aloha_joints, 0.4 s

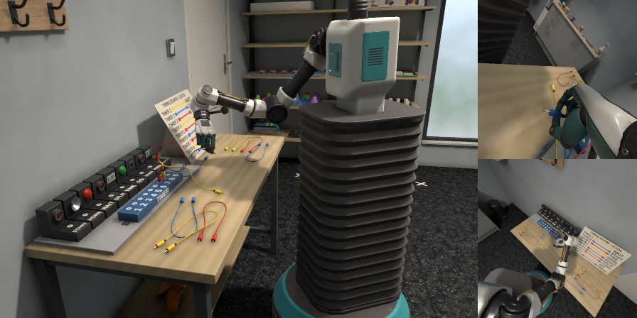R joints 27 22 86 68 -103 -82, 484 -238 817, 10 15 -98, -5 99 15, 1, tips 18 34 107, 19 56 108, 6 45 62, -10 43 55, -22 42 50. Torso joints 336. Base. Camera 739 1175 1307, -24 -91 -34, -96 27 -3
[0.472, 0.382, 1.493, 1.191, -1.794, -1.435, 0.02, 0.018, 0.034, 0.107, 0.019, 0.056, 0.108, 0.006, 0.045, 0.062, -0.010, 0.043, 0.055, -0.022, 0.042, 0.050, 0.336, 0.000, 0.000, 0.000]

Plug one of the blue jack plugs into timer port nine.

[0.476, 0.330, 1.528, 1.131, -1.615, -1.625, 0.00, 0.019, 0.043, 0.102, 0.021, 0.047, 0.103, 0.006, 0.045, 0.062, -0.010, 0.044, 0.055, -0.021, 0.042, 0.050, 0.336, 0.000, 0.000, 0.000]
